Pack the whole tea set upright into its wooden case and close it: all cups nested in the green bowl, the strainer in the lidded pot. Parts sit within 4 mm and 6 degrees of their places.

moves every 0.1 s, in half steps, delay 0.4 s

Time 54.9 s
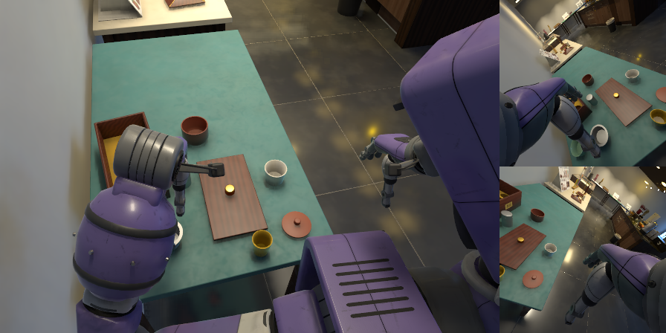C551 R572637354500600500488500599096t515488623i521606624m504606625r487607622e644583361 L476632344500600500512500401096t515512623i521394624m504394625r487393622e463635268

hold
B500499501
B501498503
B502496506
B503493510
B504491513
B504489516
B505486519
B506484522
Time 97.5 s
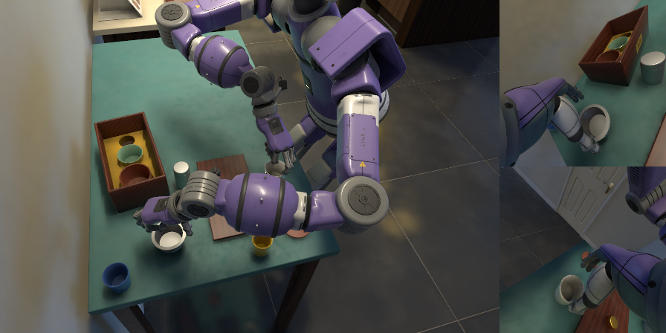C551 R529683404499600500552500415075t515502625i524592626m506591625r490541566e457625470 L461685350500600500597500477095t515509624i524398625m506398625r490460566e558637336

L500534500
L499534501
L500530500
L500522500499500499500
hold
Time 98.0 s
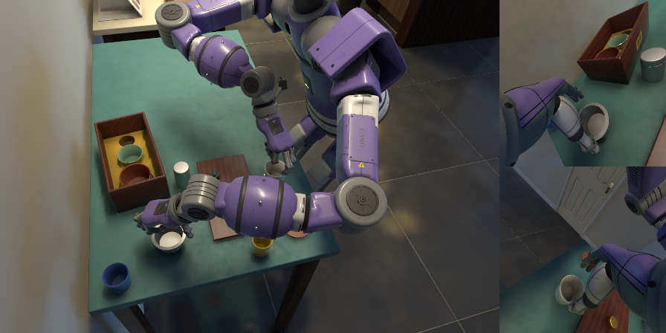C551 R529683404499600500552500415075t515502625i524592626m506591625r490541566e457625470 L461689350500600500597500477095t515509624i524398625m506398625r490460566e558638337

L500504500
hold
Lt500492501i500506500m500506500
Lt500486501i500511500m500511500
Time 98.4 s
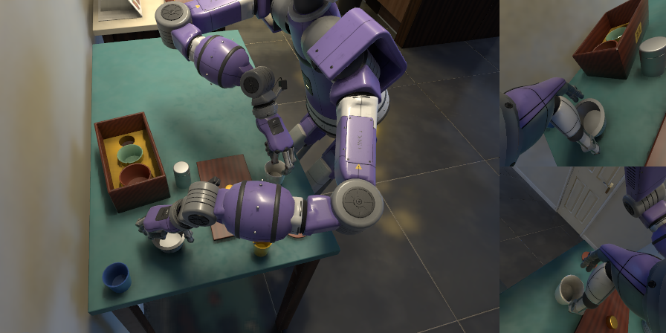C551 R530683404499600500552500415075t515502625i524592626m506591625r490541566e457625470 L461694350500600500597500477095t515509624i524398625m506398625r490460566e558640337

Li500511500m500512500
Lt500498500i499500500m500501500
Lt500492501i500501501m500501500r500500498
Lt500484501i500505501m500504500r500500497
Lt500483501i500508501m500507500r500500497
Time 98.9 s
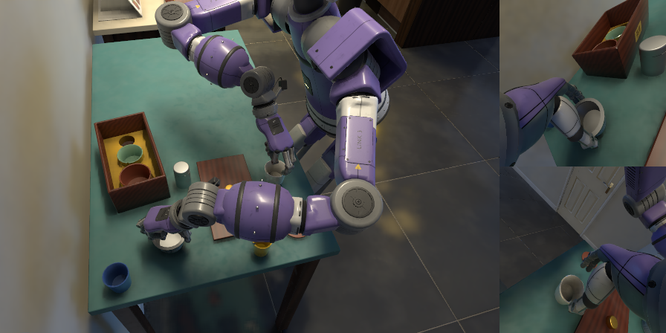C551 R530683404499600500552500415075t515502625i524592626m506591625r490541566e457625470 L461694350500600500597499477078t515500625i524407625m506407625r490460566e557640338

Lt501484500i499510501m500509500r500500497
Lr500500497
Lr500500497
Lr500500497
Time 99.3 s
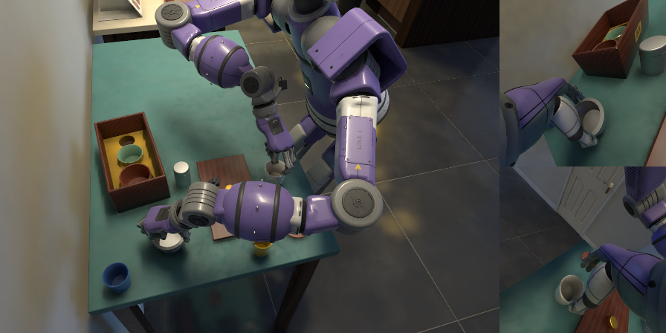C551 R530683404499600500552500415075t515502625i524592626m506591625r490541566e457625470 L461694350500600500597500477077t515498625i524406626m506406625r490460564e557640338

L500496500
L500488500i500508500r500499497
L500476500
L500464503
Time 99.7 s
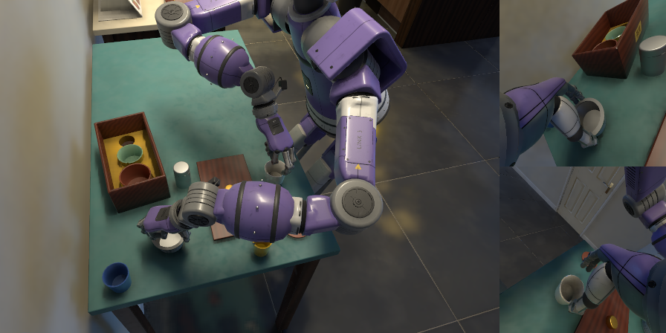C551 R529683404499600500552500415075t515502625i524592626m506591625r490541566e457625470 L461694350500600500597500477076t515498625i523406626m506407625r490460560e557640338

L498450504500502500500r500499499
L496436504
L491426514500504500500e486474494
L482416528r500499499
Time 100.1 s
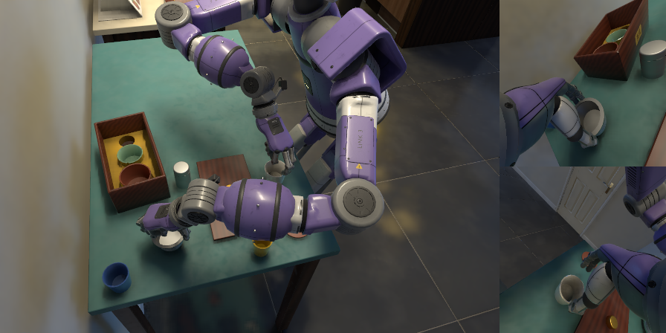C551 R529683404499600500552500415075t515502625i524592626m506591625r490541566e457625470 L461691350500600500597499477076t515498625i524407625m506407625r490459557e558639337

L471418543500504500500
L459428559503504500500
L450450573503504500500
L447474581500504500500
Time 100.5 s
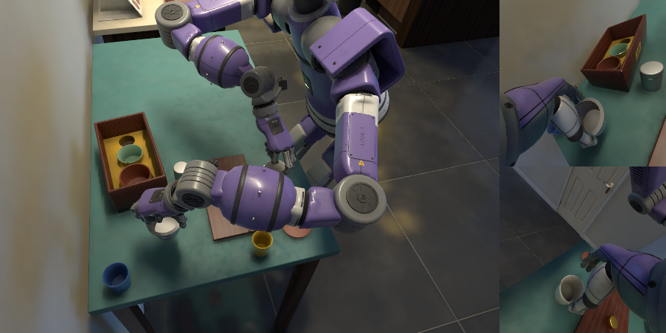C551 R530683404499600500552500415075t515502625i524592626m506591625r490541566e457625470 L459675353500600499597500475076t515498625i524407625m506407625r490458556e555634336

L442490588500504500500
L441500589500504500500
L444508584500504500500e429506535
L450512578499504501500
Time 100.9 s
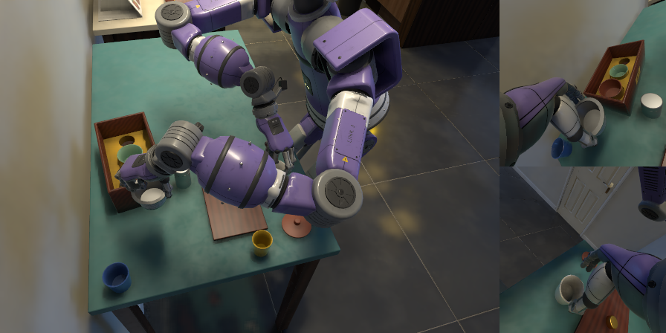C551 R530683404499600500552500415075t515502625i524592626m506591625r490541566e457625469 L449664368500600500596500472076t515498625i524407625m506407625r490457555e541634339

L461512561500504503500
L474516543
L486512521
L494506508
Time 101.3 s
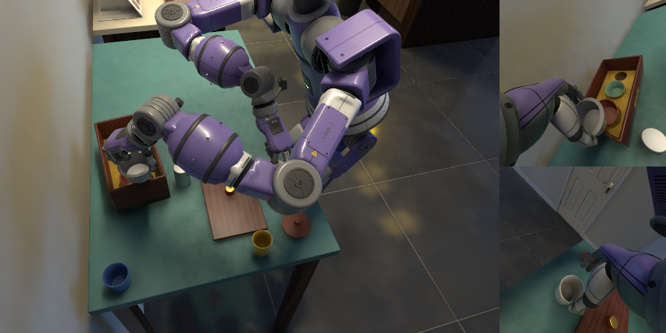C551 R529683404499600500552500415075t515502625i524592626m506591625r490541566e457625469 L438665385500600500595500469076t515498625i524407625m506407625r490457555e525636347

hold
hold
hold
R500514500 L500514500
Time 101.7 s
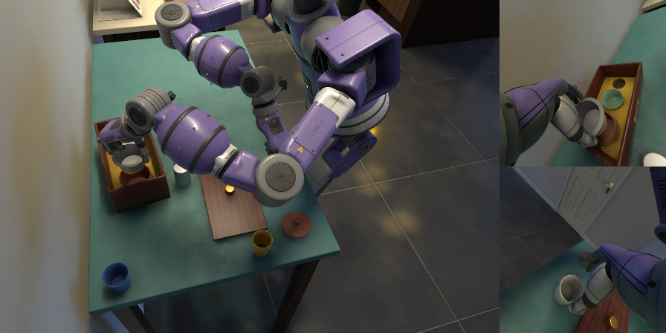C551 R529683404499600500552500415075t515502625i524592626m506591625r490541566e457625469 L434667391500600500595500468076t515498625i524407625m506407625r490457555e521637350

R500528500 L500530500497500500500
R499538501 L500542500494500500500
R499538501 L500542500
R500532500501500499500 L500534500
R500524500t500502500i500498500m500497500 L500526500
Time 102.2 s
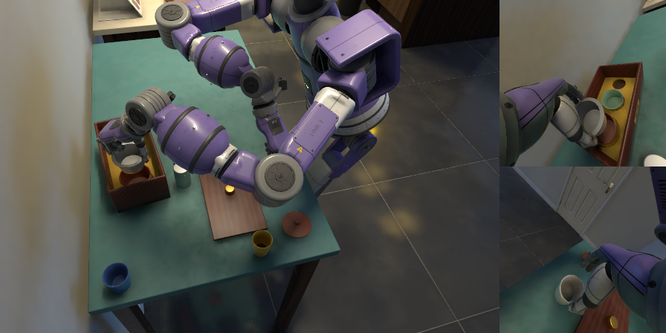C551 R530684404499600500552500415075t515502625i524592626m506591625r490541566e457626470 L434668391499600500595501468076t515498625i524407625m506407625r490457555e521638350

R500512500t500507500i500492500m500492500 L500520500
R500504500t500511500i500489500m500488500 L500522500
Rt500511500i500490500m500495500 L500526500
Rt500498500i500500499m501500500 L500528500
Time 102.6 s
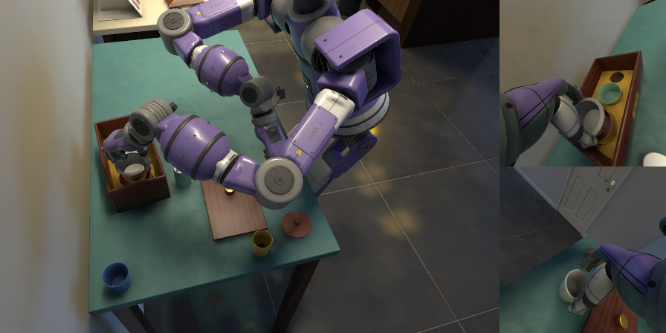C551 R529692404500600501552501415075t515502625i524592626m506591625r490541566e458631470 L433677391500600498595500468076t515498625i524407625m506407625r490457555e522642351

Rt500505500i500499500m500497499r500500499 L500528500
Rt501512499i499495500m500493499r500500497 L500524500
Rt501518499i499492500m500491499 L500518500
Rr500500497 L500514500
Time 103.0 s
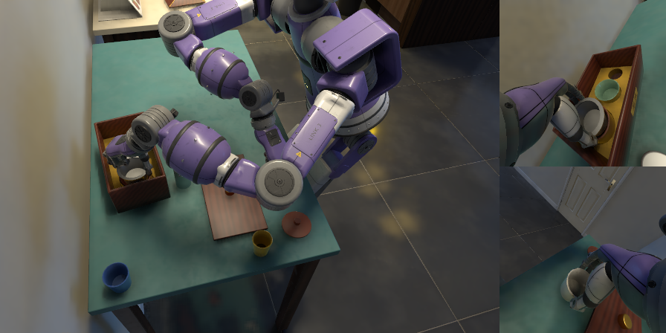C551 R529693404500600501552500415059t515509625i524583626m506583626r490541566e458632470 L433681391500600498595500468076t515498625i524407625m506407625r490457555e523644352

Rt501518498i499490499m500490498r500500497
hold
Rr500500497
hold
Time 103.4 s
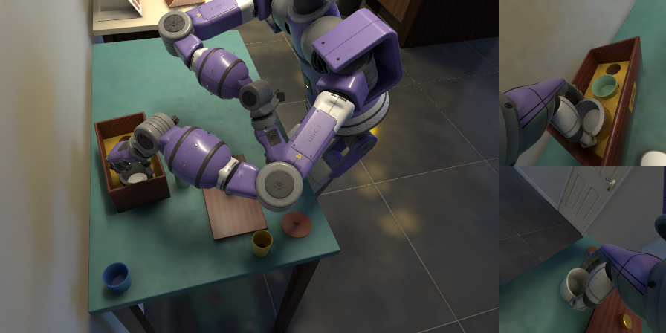C551 R529693404500600501552501415058t515510625i524583625m506583625r490541564e458632470 L433686391500600498595500468076t515498625i524407625m506407625r490457555e523646352

Rr500501497 Lt501488501i499506501m500506500
Lt500496500i500502500m500502500
Lt500501500i500499500m500499500
Rt500518498r500501498 Lt500501500i500499500m500499500
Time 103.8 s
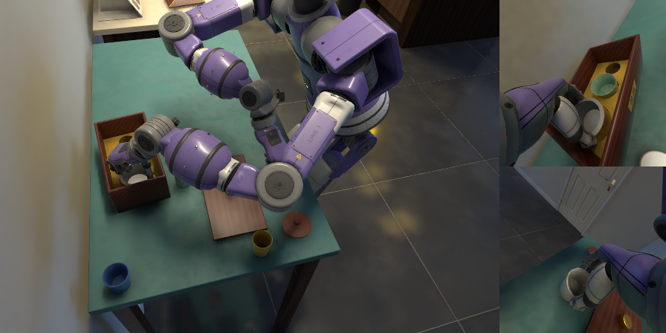C551 R529693404500600501552500415057t516510625i524582625m506582625r490541560e458632470 L433687391500600498595500468076t515498625i524406625m506407625r490457555e524646352

Lt500502500i500498500m500498500
Lt500502500i500498500m500498500
Lt500504500i500496500m500495500r500501502
Lt500504500m500496500r500501505
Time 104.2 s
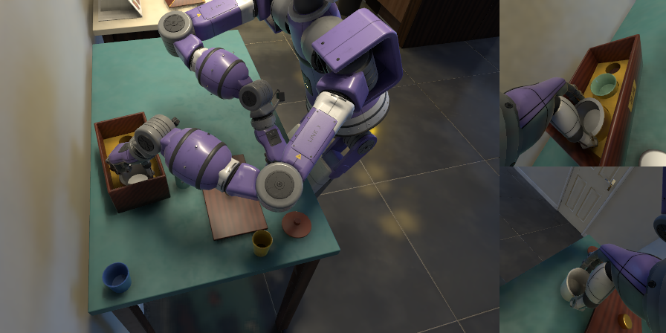C551 R529693404500600501552500415057t516510625i524582625m506582625r490542558e458632470 L433687391500600498595500468079t516500625i524405625m506405625r490457555e524646352

Lt500503500r500501506
Lt500502500r500501506
Lr500501505
L500494500r500501504
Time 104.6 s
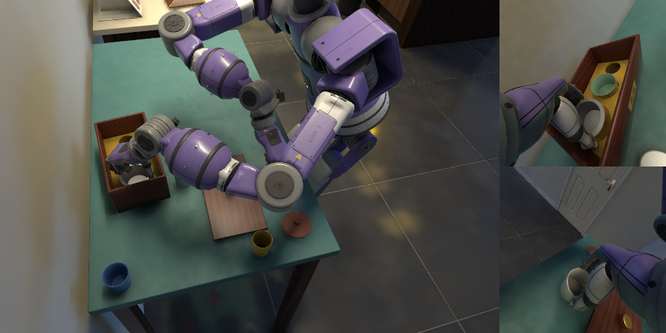C551 R529693404500600501552500415057t515510625i524582625m506582625r490543556e458632470 L433687391500600498595500468087t515503625i524401625m507401625r490458557e524646352

L500484500
L500472500
R500498500 L500466500
R500492500 L501462499
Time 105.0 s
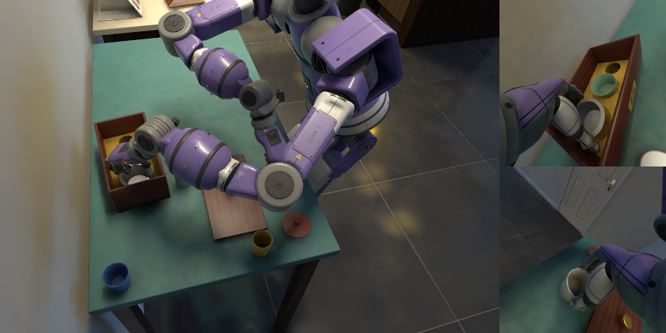C551 R529693404500600501552500415057t515510625i524582625m506582625r490543556e458632470 L433687391500600498595500468091t515506625i524400625m507400625r490460565e523646352

R500482500 L504462499t500498500i500503500m500503500e498476491
R496470501500504500500 L515466492499498499500t500493500i500509500m500508500
R489458500499506501500 L525468486t500489500i500512500m500512500
R474450502500512500500 L538476476500496500500t500490500i500512500m500512500
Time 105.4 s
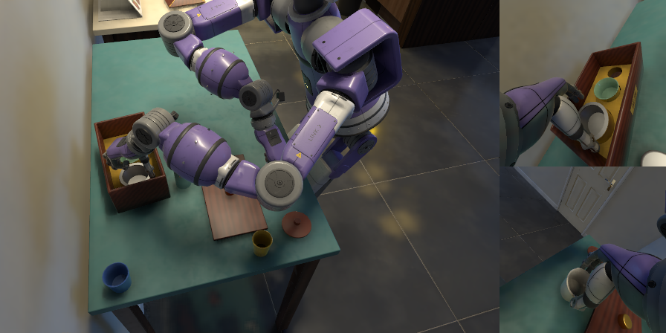C551 R529693404500600501552500415057t515510625i524582625m506582625r490543556e458632470 L433681391499600498595500468091t515506625i524400625m507400625r490460566e523645352

R455446504500516500500 L548478470t499491499i500512500m500512500
R433450507500522500500 L554484467501496499500t499491500i500512500m500512500
R415454508500526500500 L555488466501496499500t500490500i500512500m500512500
R405462509500528500500 L555492466501494499500t500490500i500511500m500512500
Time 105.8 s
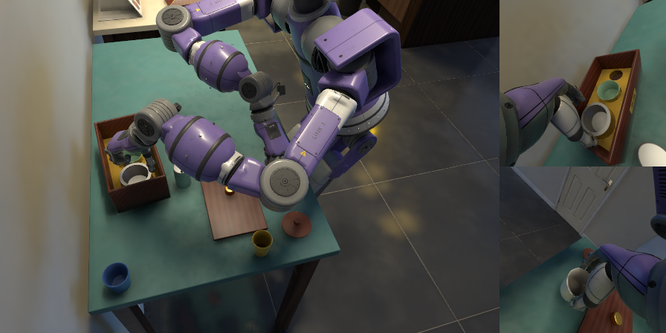C551 R528686404500600500550500413057t515510625i524582625m506582625r490543556e457628471 L437674389500600497595499470071t516497625i524411625m507410625r490460566e524640349

R400470510500528500500 L557492464t500490500i500505500m500505500
R395476510500530500500 L560494464501496499500t500498500i500501500
R395480510500530500500 L557494464500494500500t500496499i500504499m500504499
R395482510501530501500 L557498464t500498500i500502500m500502500
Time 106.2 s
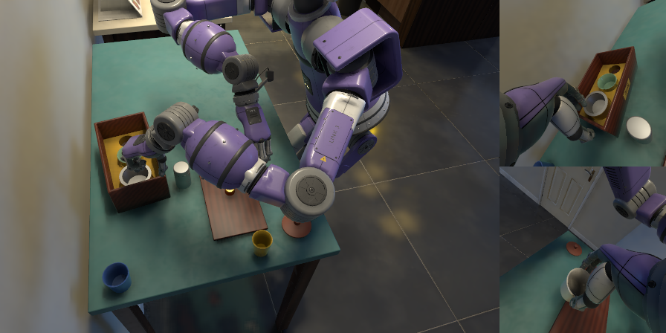C551 R510675405500600500532500405057t515510625i524582625m506582625r490543556e452619484 L450671381499600498596500473040t515484625i524428625m506428626r490460566e538638341

R392482509501530501500 L558498463501496499500t500497500m500501500
R392482509500530500500 L558498463501496499500t501491499i499503500m500503499r500500499
R395482510499530501500e501482540 L557496464501494499500t500499500i500501500m500501500r500500501
R392482509500530503500 L560496464501494499500t500499500i500499500m500499500r500500501
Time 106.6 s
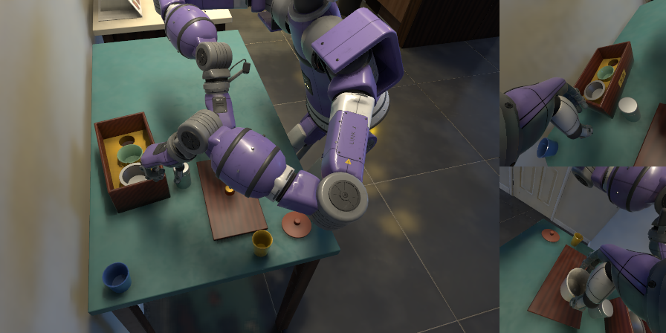C551 R491671407500600500514500401057t515510625i524582625m506582625r490543556e450616495 L460670375499600498597500477031t515478624i524432625m506432625r490460566e548636337

R392482509501530501500 L560498464501494499500
R395482510500530500500 L557498464500496500500
R393484511500530500500 L557498464500496500500
R395486510499530501500 L554496467501496499500
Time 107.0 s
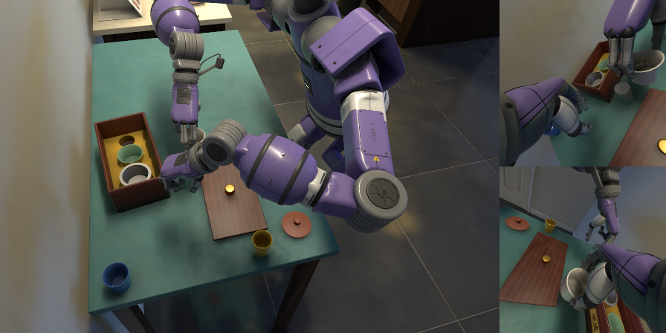C551 R469667409500600499492499400057t515510625i524582625m506582625r490543556e450613505 L473669367500600499598500480025t515474624i523434625m506433625r490460566e563630334

R398488510499528501500 L548496470501496499500
R402496508501526501500 L542498472
R412506507501522501500 L536500478500498500500
R437514506500514500500 L526500484500498500500
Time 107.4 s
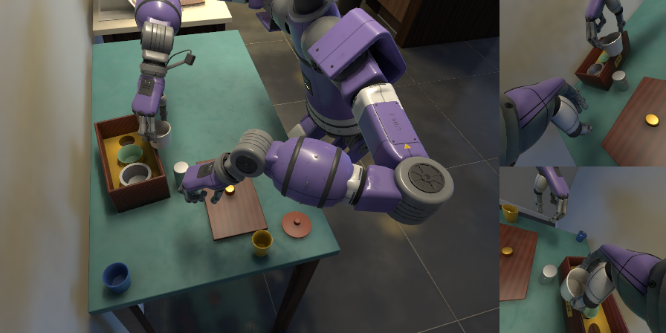C551 R446664411500600500471500404057t515510625i524582625m506582625r490543556e451611509 L485669360500600499599500483027t515474624i524432625m507432625r490460566e579621334

R466518504499508501500e499504493 L516500491
R484512501500504503500 L509500495
hold
R501502499t502518498i500491499m499490498r500501500
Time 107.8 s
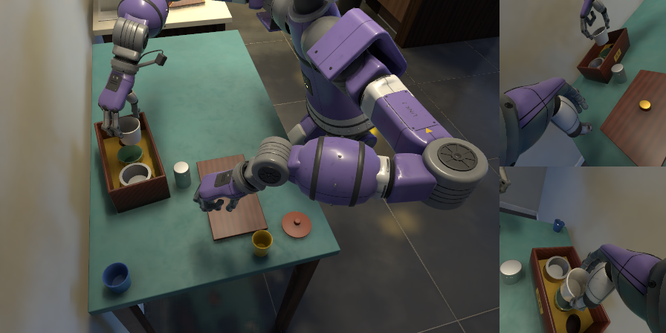C551 R427664413500600500455500411057t515510625i524582625m506582625r490543556e451612509 L493668354500600499599500485027t515474624i524432625m507431625r490460566e589612337

hold
R500502500
R500516500
R501532501
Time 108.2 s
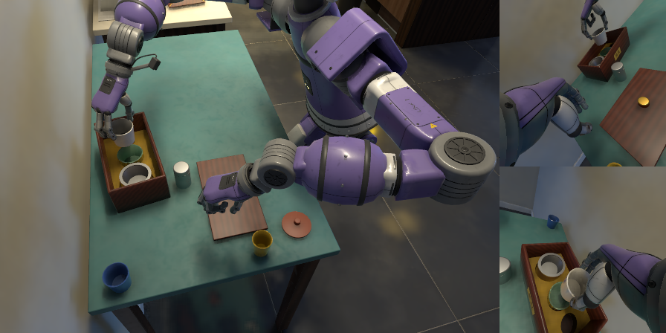C551 R424666413500600500452500412057t515510625i524582625m506582625r490543556e451612508 L495668353500600499599500486027t515474624i524432625m507431625r490460566e591609338

R503546500
R503552500499500499500
R500544500
R500532500
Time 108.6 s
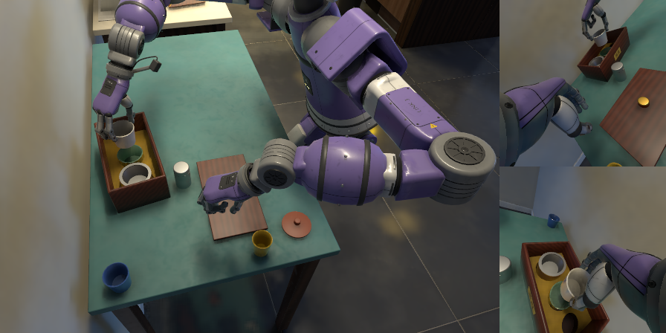C551 R424670413499600500452500412057t516510625i524582625m506582625r490543556e451614508 L495668354500600499599500486027t515474624i524432625m507431625r490460566e591609338

R500524500
R500524500
R500528500t500518498m500491499
R500534500
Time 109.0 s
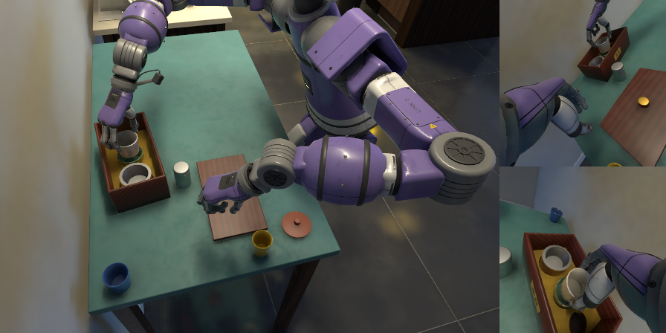C551 R424678413500600499452500412057t516510625i524582625m506582625r490543556e451618508 L495668354500600499599500486027t515474624i524432625m507431625r490460566e591609338

R500532500
R500528500
R500522500
R500514500
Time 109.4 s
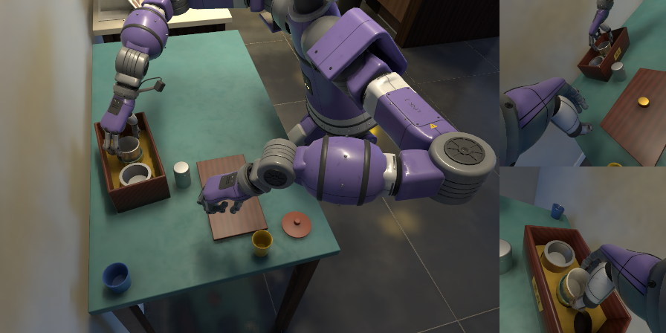C551 R424685413500600499452499412057t516510625i524582625m506582625r490543556e451622507 L495668354500600499599500486027t515474624i524432625m507431625r490460566e591609338

R500506500
R501506501
hold
hold
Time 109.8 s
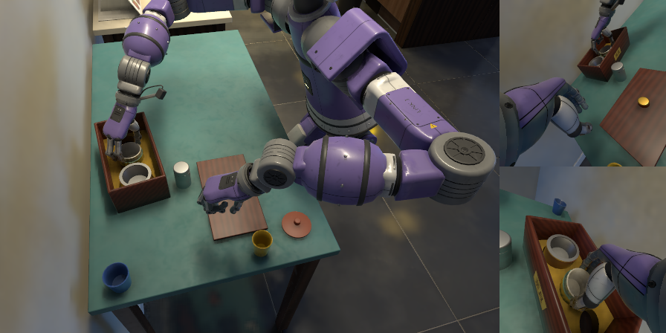C551 R424689413500600499452499412057t516510625i524582625m506582625r490543556e451624506 L495668354500600499599500486027t515474624i524432625m507431625r490460566e591609338

Rt500509499i500496500m500496499 L515504505500504500500
Rt500501500i500500501m500499500 L535510509500510500500
Rt500499500i500501500m500501500 L563518513500520500500e547458525
Rt500499500i500502499m500502500 L584524518501530499500e555450534
Rt500499500i500502499m500503500 L600528520501534499500e560448542
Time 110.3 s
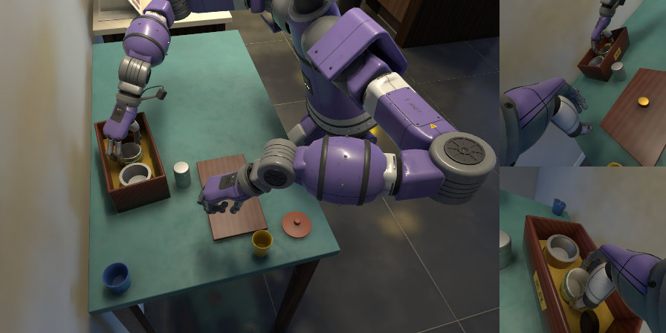C551 R424689413500600499452499412057t516509624i524582625m506581625r490543556e451625506 L495668354500600499599500485027t515474624i524432625m507431625r490460566e591609338

Rt500498500i500503500m500504501 L609534522501538499500e562456547
Rt500495500i500506500m500509501r500498504 L607534522500540500500e555474545
Rt500497500m500509501r500497506 L607538522500540500500e553488543
Ri500503500m500504500r500497507 L598542521501538499500
